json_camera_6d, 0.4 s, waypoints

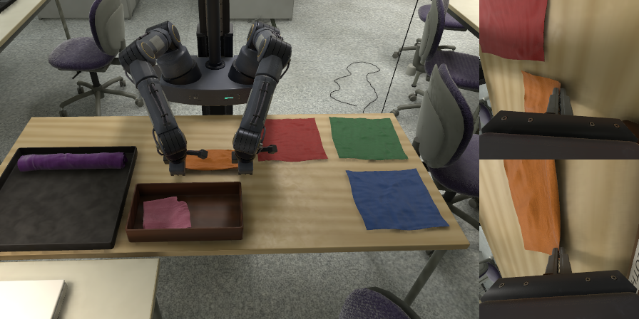R -205 29 1314, -2 36 93, 2 93 -36, 2. L 16 27 1321, -2 36 93, 2 93 -36, 2. Base. Camera 927, 1 -74 -67
{"right": {"position": [-0.205, 0.029, 1.314], "rotation": [0.999, -0.013, 0.031, 0.023, 0.933, -0.360], "gripper": 0.002}, "left": {"position": [0.016, 0.027, 1.321], "rotation": [0.999, -0.013, 0.030, 0.023, 0.933, -0.359], "gripper": 0.002}, "base": [0.000, 0.000, 0.000]}

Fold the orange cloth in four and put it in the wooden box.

{"right": {"position": [-0.204, 0.029, 1.309], "rotation": [0.999, -0.012, 0.031, 0.023, 0.933, -0.360], "gripper": 0.018}, "left": {"position": [0.017, 0.026, 1.316], "rotation": [0.999, -0.013, 0.030, 0.023, 0.933, -0.359], "gripper": 0.018}, "base": [0.000, 0.000, 0.000]}
